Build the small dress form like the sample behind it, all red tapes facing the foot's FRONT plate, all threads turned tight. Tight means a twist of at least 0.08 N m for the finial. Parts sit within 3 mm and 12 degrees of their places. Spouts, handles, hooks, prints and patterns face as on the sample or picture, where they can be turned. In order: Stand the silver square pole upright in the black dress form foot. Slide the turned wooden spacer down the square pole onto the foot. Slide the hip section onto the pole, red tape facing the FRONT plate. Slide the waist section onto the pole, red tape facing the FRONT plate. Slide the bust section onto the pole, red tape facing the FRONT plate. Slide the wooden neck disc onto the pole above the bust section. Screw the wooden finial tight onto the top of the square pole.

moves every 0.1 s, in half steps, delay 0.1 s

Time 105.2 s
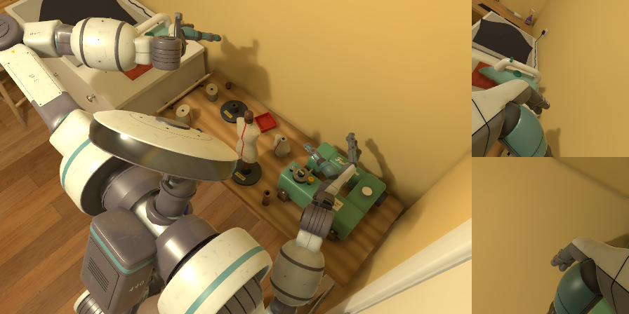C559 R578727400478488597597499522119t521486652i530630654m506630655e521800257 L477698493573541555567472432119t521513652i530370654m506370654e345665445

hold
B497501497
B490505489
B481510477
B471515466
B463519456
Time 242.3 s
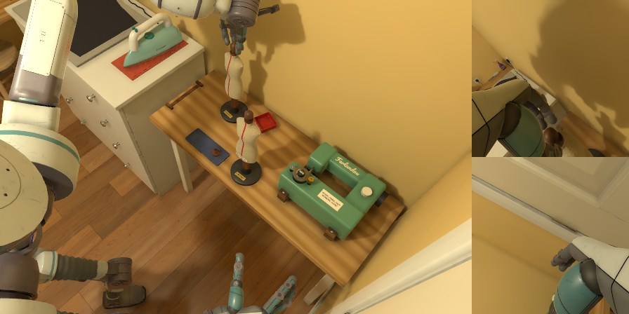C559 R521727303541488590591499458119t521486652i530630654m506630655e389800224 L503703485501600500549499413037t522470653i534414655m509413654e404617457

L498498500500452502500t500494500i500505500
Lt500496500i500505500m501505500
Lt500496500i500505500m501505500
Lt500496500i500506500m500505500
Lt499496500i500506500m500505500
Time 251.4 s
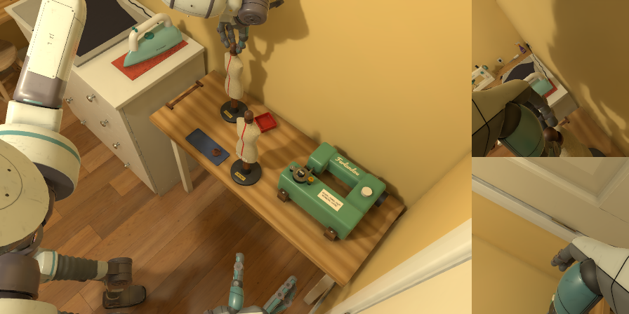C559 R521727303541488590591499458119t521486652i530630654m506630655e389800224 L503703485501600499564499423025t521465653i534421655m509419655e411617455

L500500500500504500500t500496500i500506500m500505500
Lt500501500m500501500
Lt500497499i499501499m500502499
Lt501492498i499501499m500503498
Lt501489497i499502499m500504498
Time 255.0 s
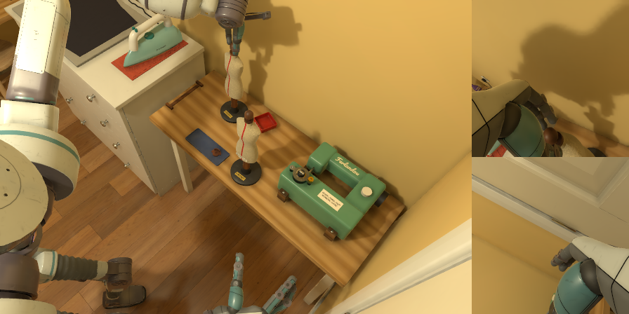C559 R521727303541488590591499458119t521486652i530630654m506630655e389800224 L503703485501600498524498403037t521471654i534414654m509414654e398620461

L500500500500444504500m500505500
L498500502500472502500t500495500i500504500m500505500
Lt500495500i500504500m500505500
L498498500500502500500t500495500i500504500m500505500
Lt500500499i500504501m500500499
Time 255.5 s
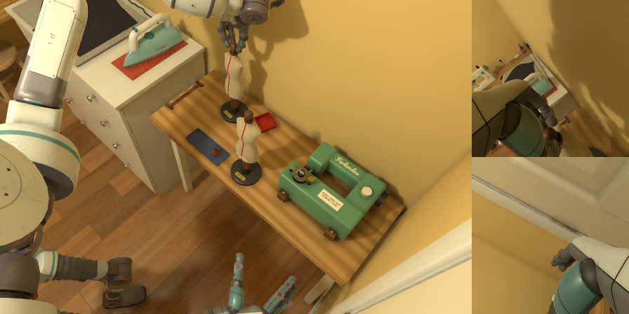C559 R521727303541488590591499458119t521486652i530630654m506630655e389800223 L504703485500600499563499423023t522463654i534419654m509420655e411618456

Li500504500m500500499
L500500500i500505500
Li500506500
Lt500501500i500505500
L500498500500512500500t500499500i500501499
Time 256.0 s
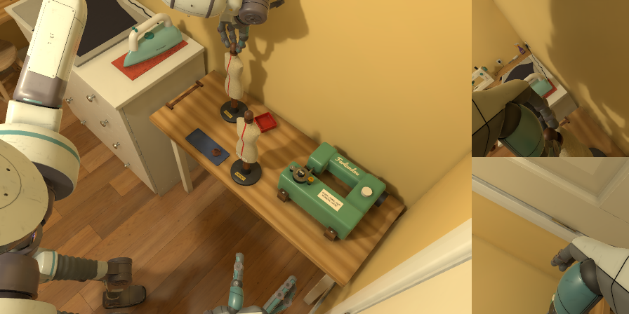C559 R521727303541488590591499458119t521486652i530630654m506630655e389800223 L504703485500600499562499422021t522464653i534426655m509420654e411618456

L500500498500536502500t500495499i499501499m500502499
L500502498502562500500
L498504500500586498500t500495499
L498502500500600498500t500495499i500502499
L496504500500602498500t500494499i500503499m500503499
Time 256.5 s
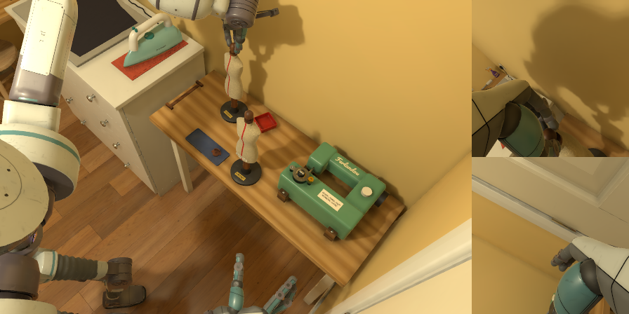C559 R521727303541488590591499458119t521486652i530630654m506630655e389800223 L504703485499600499524499403018t522463653i533427654m509421654e399620461

L498504500498598498500t500493498
L500504500498592500500t500492498i499503499m500504499
L500504500500588498500e417584539
L498504498498584498500m499505499
L496504500498582498500t500492498i499504499
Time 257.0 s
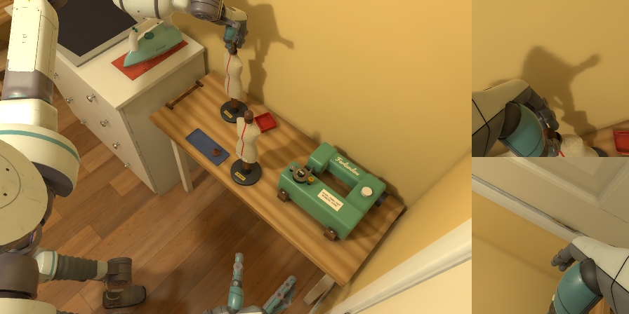C559 R521727303541488590591499459119t521486652i530630654m506630655e389800223 L504704484498600500439499421017t522461652i533428654m509421654e373639473

L498506502498580498500
L500506502498574500500
L502506502498562500500t500494499i500503500m500504499
L502506502498538500500t500498500i500501500m500501500
L500504502498510500500t500501500i500499500m500499500
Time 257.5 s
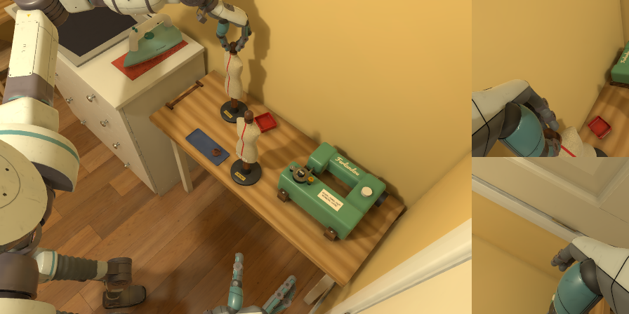C559 R521726303541488590591499458119t521486652i530630654m506630655e389800223 L503704484499600500402500479016t522462653i533428654m508421654e364658479

L500504500498476502500
L500502500498448502500t500501500i500498500m500499500
L500502500500432500500i500498500m500499500e511454489
L502498498502426500500t500503500i500496500m500497500
L502498500502422500500t500508500i500491500m500493500e539438482
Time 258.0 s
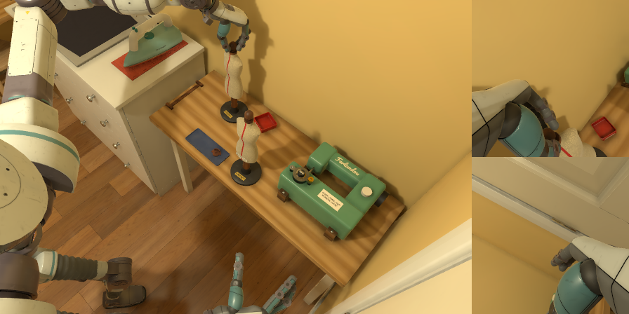C559 R521726303541488590591499458119t521486652i530630654m506630655e389800223 L503704484499600499411498454020t522464653i533427654m508419654e365653478

L502498500502420500500i500488500m500493500
L502500498502418500500t500504500m501496500
L502496500502414500500m501500500
L504498500500408502500
L504498500500402502500
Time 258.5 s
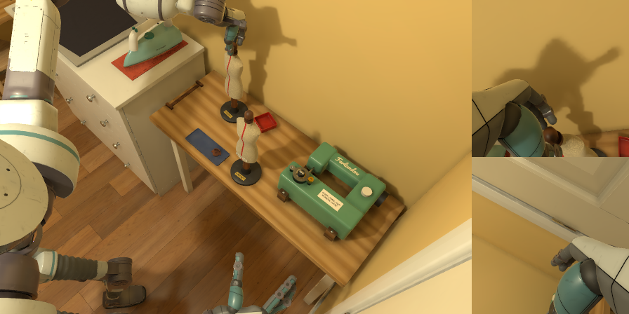C559 R521726303541488590591499458119t521486652i530630654m506630655e389800224 L503704485500600499468499405037t522471653i533414654m509413654e380632470

L502500500500396502500
L500500500502402502500t500497500i500502500m500503500
L500500500502418502500t500495500i500504500m500505500
L500498500500442502500
Lt499496500i500504500m500505500
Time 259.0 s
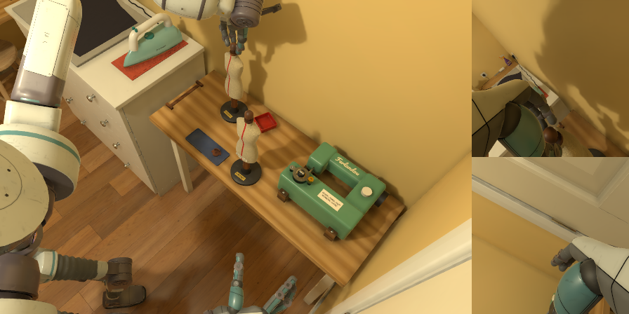C559 R521727303541488590591499458119t521486652i530630654m506630655e389800224 L504704485500600500553500415032t522468653i533415654m509416654e407619457

Lt499497500i500504500m500505500
Lt500497500i500504500m500505500
Lt500497500i500504500m500505500
Lt500501500i500504500m499500500
Li500504500m500499500
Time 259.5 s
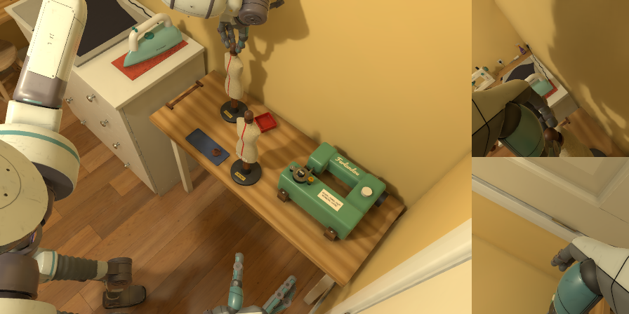C559 R521726303541488590591499458119t521486652i530630654m506630655e389800223 L503703485500600499563500422022t521464653i533422654m509422655e411618456

Li500504500
Li500504500
Lt500498500i500500499m500502500
L500500500500512500500t501494499i500500499m500503499
L500502502500536500500
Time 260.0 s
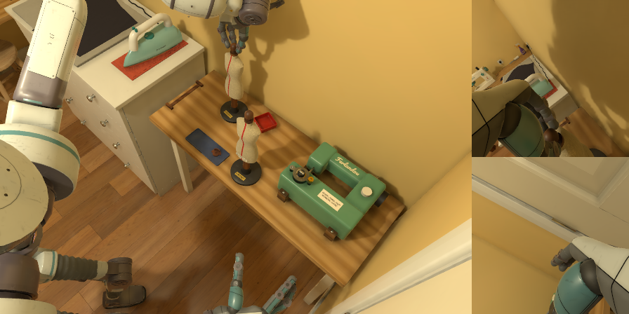C559 R521727303541488590591499458119t521486652i530630654m506630655e389800223 L503703485499600499563500422022t521466653i534426655m509422655e411618456

L498502504500564500500i500502500m500503499
L496502502498588500500t500494499i499503500e405530548
L498504500498600498500i499504500
L498504500500600498500t500492499i499504499m499504499
L498504500500598498500t500491498i500505498m499504498
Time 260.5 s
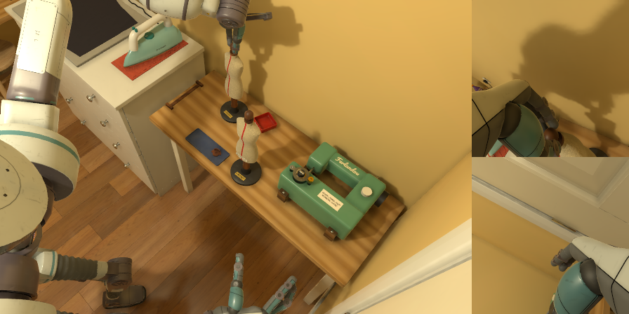C559 R521726303541488590591499459119t521486652i530630654m506630655e389799223 L503703485499600499504499400019t522463653i533425655m509423655e392624464

L500506500498592498500
L500506500498588498500m500504498e419586537
L500506500498586498500i499504499
L500506500498582498500t499491498
L500506502498578498500
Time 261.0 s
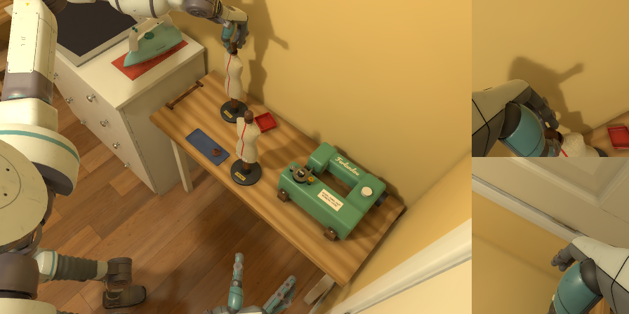C559 R521727303541488590591499459119t521486652i530630654m506630655e389800223 L503704484499600499427499431017t522462653i534426654m509424654e369645475

L502506502498574500500
L502506502498564500500t499494498i499503499m500503499
L502506500498538500500t500498500i500501500m500501500
L500506500498510500500t500501500i500499500m500499500
L500504500500476500500
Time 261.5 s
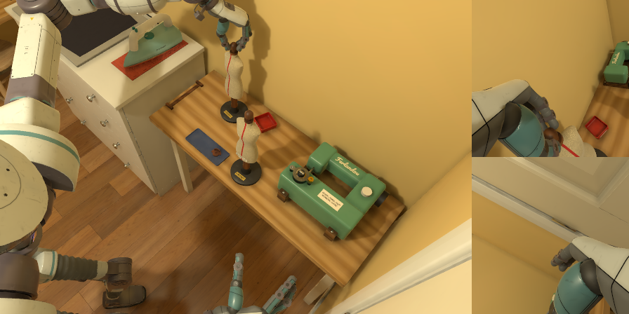C559 R521727303541488590591499458119t521486652i530630654m506630655e389800223 L504704484499600499401499484018t522463653i534426654m509423654e365661480

L500502500500448500500i500499500m500499500
L500500498500430500500t500501500i500499500m500499500e513458491
L500500498500422500500t501503500i500497500m500497500
L502500500502420500500t501507500i500491500m500493500
L502498500502420502500t500507500i500490500m500492500
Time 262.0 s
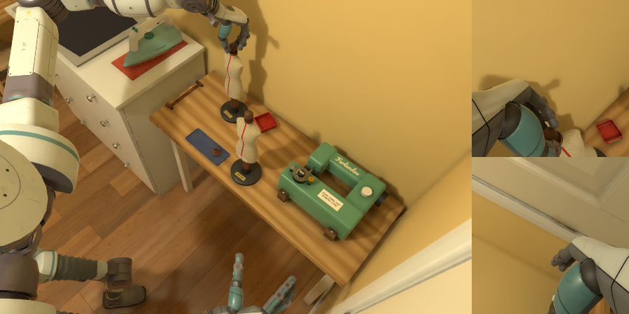C559 R521726303541488590591499458119t521486652i530630654m506630655e389800223 L503704484500600498420499440023t522465653i534423654m509421654e367652477

L502498496502420502500t499504500
L502498498502416500500t499501500
L502498500500410500500
L502498500500404502500
L502500500500396502500
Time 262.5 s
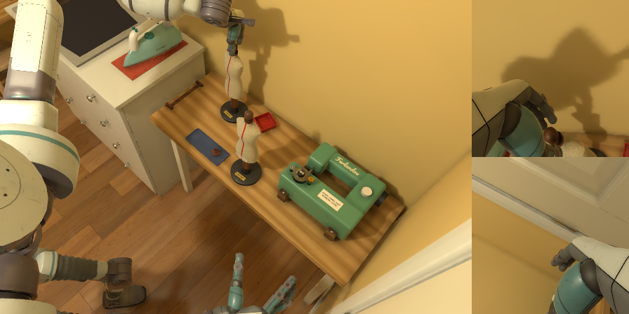C559 R521726303541488590591499458119t521486652i530630654m506630655e389800224 L503704485500600499486499401038t521471653i534413654m509413654e385629468

L504500500500402502500t500495500i500503500m500503500
L502500500500418504500t500494500i500505500m500505500
L500498500500442504500t500494500e562496476
L498498500500474502500t500495500i500505500m500505500
Lt500496500i500505500m500505500
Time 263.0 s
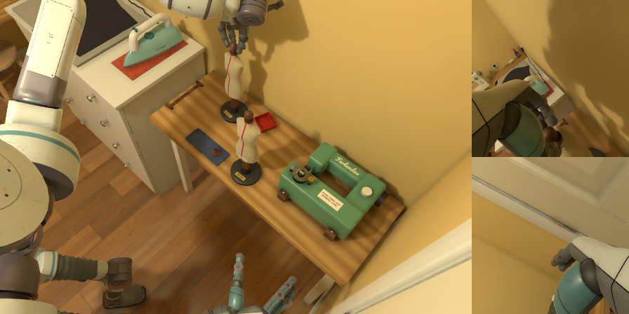C559 R521727303541488590591499458119t521486652i530630654m506630655e389800224 L504703485500600499561499421028t521466653i534418655m509417654e410620457

Lt500496500i500505500m500505500
L500500500t500495500i500505500m500505500
L502502500500502500500t500501500i500505500m501500500
Li500503500
Lt500494498i499501499m500503498
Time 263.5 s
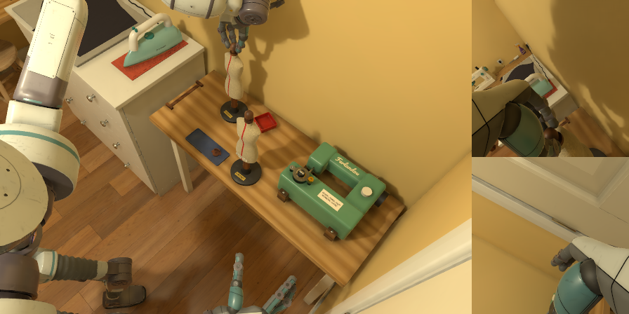C559 R521727303541488590591499458119t521486652i530630654m506630655e389800223 L504703485500600499562500422020t522463654i534424655m509422655e411620457

Lt501489497i499501499m499505498
hold
Lt501491498i500502499
L500500500500502500500i500503499
L500500500500522500500
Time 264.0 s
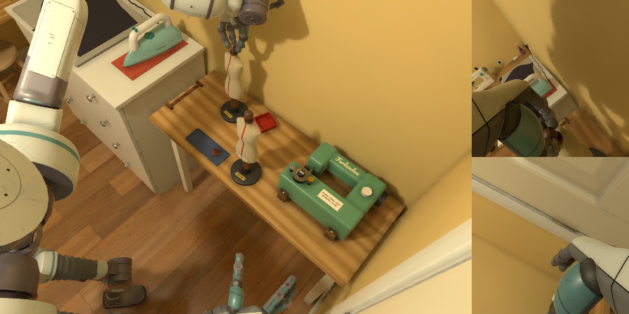C559 R521727303541488590591499458119t521486652i530630654m506630655e389800223 L504704485500600499562500422018t522461653i534424654m509422654e411620457

L500500500500548500500
L498502500500576500500
L496502500500596500500t500491498i499503499m500506498
L496504500500602498500t500490498i499504499
L496504500498600498500
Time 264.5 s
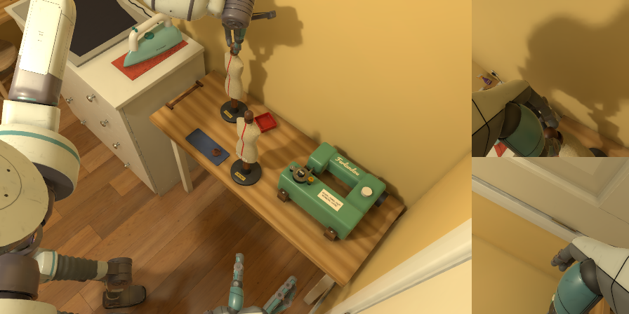C559 R521727303541488590591499459119t521486652i530630654m506630655e389800223 L504704485498600499514500401018t522461653i534425654m509422654e396623463

L498504500498594498500
L500506500498588498500
L500506500500584498500e428586533
L498506500500582498500
L498506500498580500500
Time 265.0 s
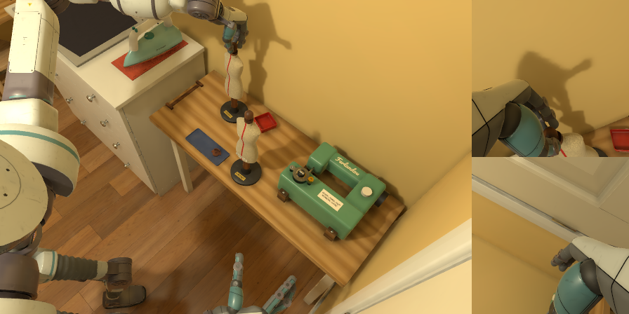C559 R521726303541488590591499459119t521486652i530630654m506630655e389800223 L503704484499600500434499425017t522461653i534425654m509422654e371644475

L500506502498576500500
L502506504498570500500
L500506502498554500500t499494498i499502499m500504499
L500506502498528500500t500499500i500501500m500501500
L500506502498496500500t500501500i500499500m500499500
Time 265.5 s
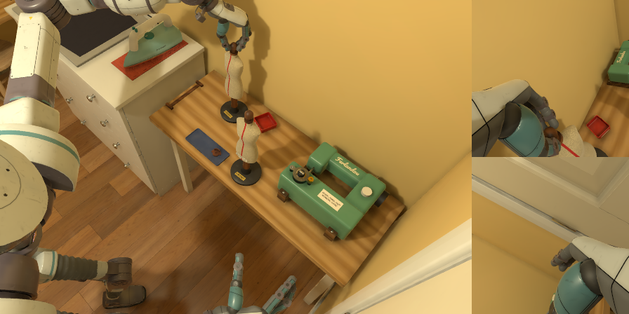C559 R521727303541488590591499458119t521486652i530630654m506630655e389800223 L503704484499600500402499481017t522461653i534425654m509422654e364661479

L502506500498464500500
L502502500500440500500t500501500i500498500m500499500e507456490
L502498498500432500500m500499500e514472495
L502498498500428500500t500504500i500495500m500495500
L502500500500426500500t500509500i500492500m500492500
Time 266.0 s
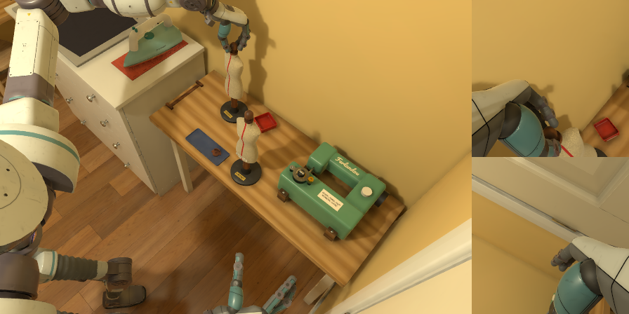C559 R521726303541488590591499458119t521486652i530630654m506630655e389800223 L503704484499600499414499449022t522463654i534422654m509420655e365655478

L502498500502428502500t500508500i500492500
L502496500502428502500t500504500m500497500
L502496498502420500500
L502498500502410500500m500501500
L502498500500404502500
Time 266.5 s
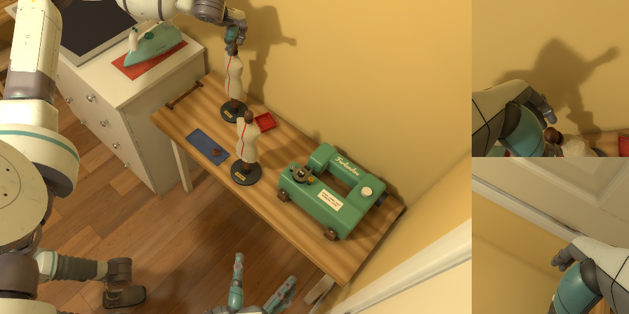C559 R521726303541488590591499458119t521486652i530630654m506630655e389800224 L503704485500600499468499405038t522471654i534414654m509412655e380635472

L504498500500398502500
L504500500500400502500t500495500i500502500m500503500
L502500500500416502500t500494500i500504500m500505500
L500498500500440502500t499494500m500505500e562494476
L498498502500470502500t499495500i500504500m500505500
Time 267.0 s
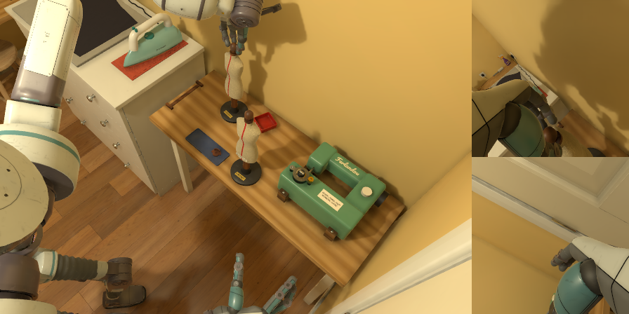C559 R521727303541488590591499458119t521486652i530630654m506630655e389800224 L504704485501600499553499415031t522467654i534415654m509416655e407620459

Lt500495500i500504500m500505500
L498498500500502502500t500495500i500504500m500505500
Lt500500499i500504500m500500499
L500500500t500500499i500504500m500500499
Li500504500
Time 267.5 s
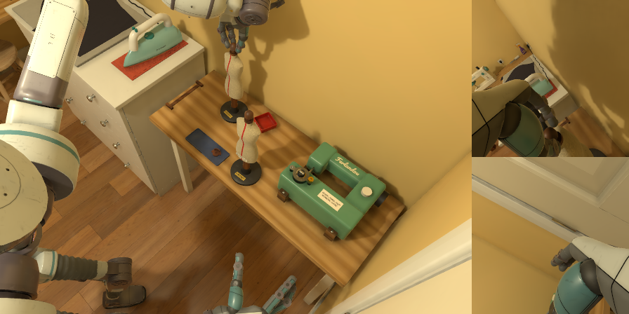C559 R521727303541488590591499458119t521486652i530630654m506630655e389800223 L504703485500600499563500422021t521463654i534422654m509420655e411620457

Li500504500
Li500505500
Lt500498500i499500500
L500500498500510500500t501495499i499500499m500502499
L500502498500534500500
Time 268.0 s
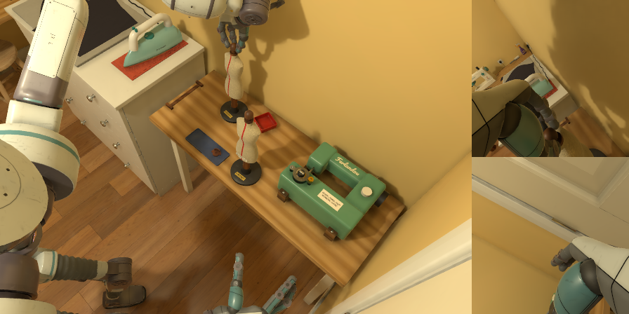C559 R521727303541488590591499458119t521486652i530630654m506630655e389800223 L504703485499600499563500422020t521464653i534426655m509420654e411621457

L498502500500560498500t500495498i500502499
L496502500498584498500t500495499m500502500
L496502502498600498500t499494498i499504499m500503499
L498502500500602498500t499493498
L498504500500598498500t500492498i499504499m500504499e392592557
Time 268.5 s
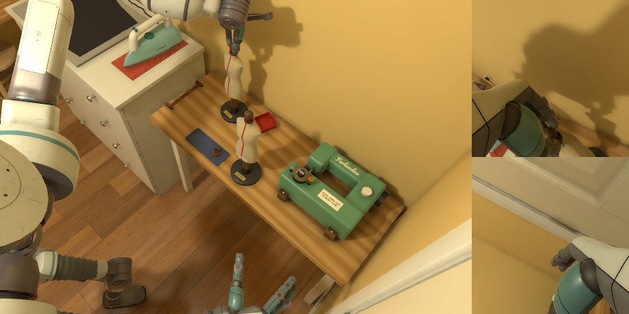C559 R521727303541488590591499459119t521486652i530630654m506630655e389800223 L503704485499600499507499400018t522462653i534425654m509421654e393625465

L500504500500590498500t500491498
L500504500500582498500
L500504498498578500500e436562522
L500504500498576500500t500492498e447526507
L498504502498576498500
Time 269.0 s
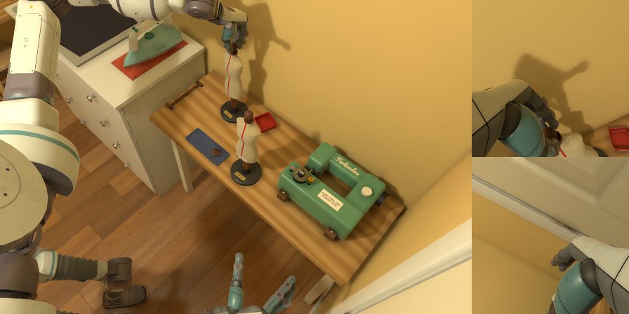C559 R521726303541488590591499459119t521486652i530630654m506630655e389800223 L503704484499600499431499427018t522461653i533425654m509421654e370646476

L498504502498574498500
L500504504498570498500
L500504504498552500500t500496499i500502499m500502499
L502504502498526500500t500501500i500501500m500501500
L502504500498492500500i500499500m500499500
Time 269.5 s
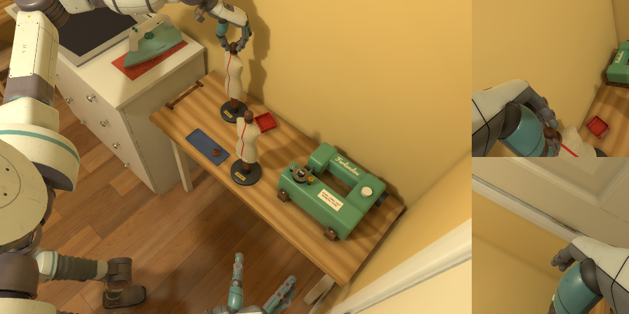C559 R521726303541488590591499458119t521486652i530630654m506630655e389800223 L503704484500600500402500482018t522461653i533425654m509421654e364659479

L500502500498458502500
L500500498500438502500t500501500i500498500m500498500
L502498498502428500500i500498500e519454489
L502498500502424500500t500505500i500494500m500495500
L502500502500420500500t500507500i500491500m500494500
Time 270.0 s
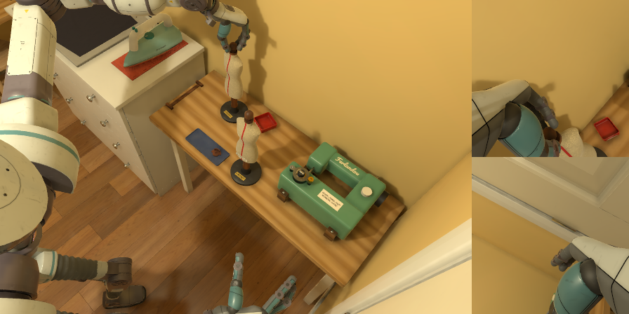C559 R521726303541488590591499458119t521486652i530630654m506630655e389800224 L503704484499600499415498447022t522463653i534424654m509419654e366651477

L502498500502418500500i500492500
L502498498502416500500m500498500
L504496498502412500500i500498500
L504498500500404500500
L502500500500398502500
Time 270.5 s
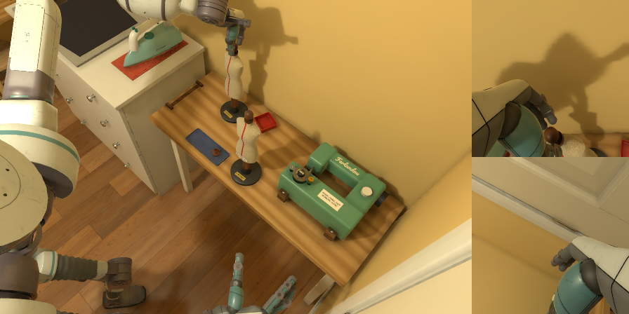C559 R521726303541488590591499458119t521486652i530630654m506630655e389800224 L503704485500600499478499403036t521470653i534414654m509413654e383629469

L502500500500396502500t500500501m500501500
L502498500500410502500t500496501i500503501m500505500
L500498500500428504500
L498498500500458502500t500494500i500504500m500505500
Lt500495500i500506500m500505500
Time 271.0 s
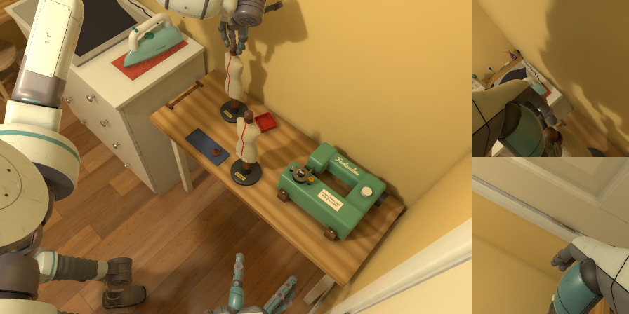C559 R521727303541488590591499458119t521486652i530630654m506630655e389800224 L504704485501600499559499419031t522468654i534416655m509417654e409618456

L498498502t500495500i500506500m500505500
L498500500498502502500t500495500i500506500m500505500
L500500500t500500499i500506500m501500500
Li500506500
Lt500495499i500501499m500502499
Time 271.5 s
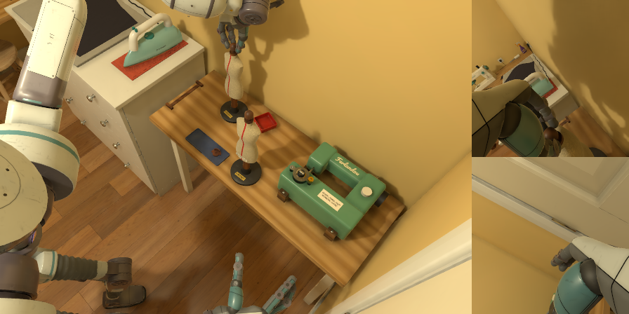C559 R521727303541488590591499458119t521486652i530630654m506630655e389800223 L503703485500600499563499423020t522463654i534424655m509421655e411618456

Lt500490498i499501498m499505498
L500500500500504500500t500491499i499500499m499504499
L500500500502524500500i499503500m500504499
L500502500502548500500t501492498i500504499
L498504502500576498500t501491498m500505498
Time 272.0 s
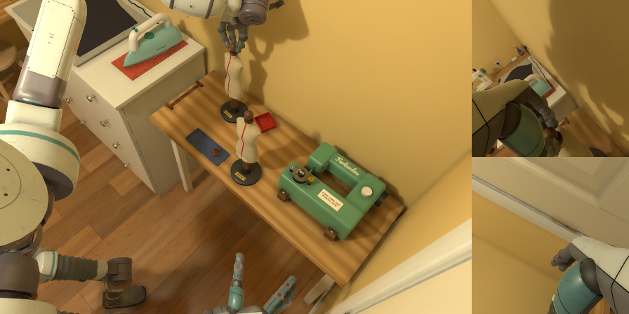C559 R521727303541488590591499458119t521486652i530630654m506630655e389800223 L504704485499600499557500418019t522461653i533424655m509421655e409618456

L496504502500596498500t500490497i499505498m500506498e392540553
L496504502500602500500t500489497
L498504502498600500500m500506498
L500506500498596498500
L500506498498590498500e409584542
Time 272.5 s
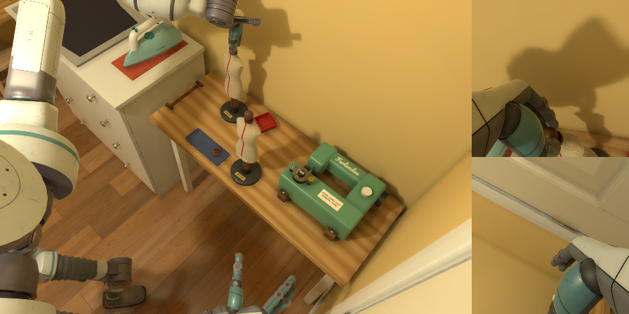C559 R521726303541488590591499459119t521486652i530630654m506630655e389800223 L503704485498600499478499403018t522461653i533424654m509422655e384629468

L500506500498586498500
L500506502498582498500
L500506502498580498500
L500506502498576500500
L500506502498570500500
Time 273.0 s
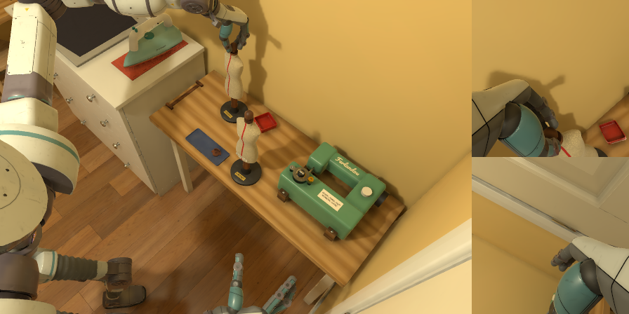C559 R521726303541488590591499459119t521486652i530630654m506630655e389800223 L503704484499600500414499449018t522461653i533424654m509422655e366651477

L502506500498554500500t500494499i500503500m500504499
L502506500498528500500t500499500i500501500m500501500
L500506502498496500500t500501500i500499500m500499500
L500506502500462500500
L500502500500438502500t500500499i500498500m500499500
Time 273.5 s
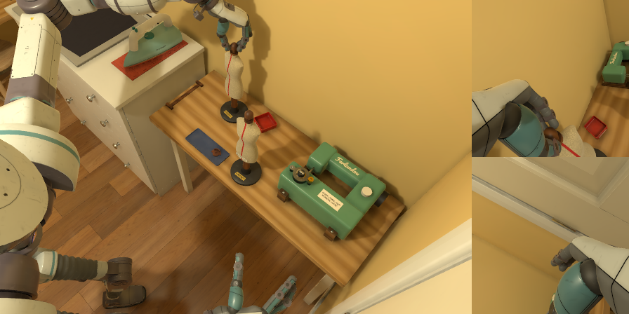C559 R521727303541488590591499458119t521486652i530630654m506630655e389800223 L504704484500600499402499482020t522463654i534424655m509421655e364660479

L500500496500428500500t500501500m500499500e519454489
L502498498502424500500t500504500i500495500m500495500
L502498500502422500500t500508500i500492500m500492500
L502498500500420500500i500492500m500494500
L502498498502418500500t500504500
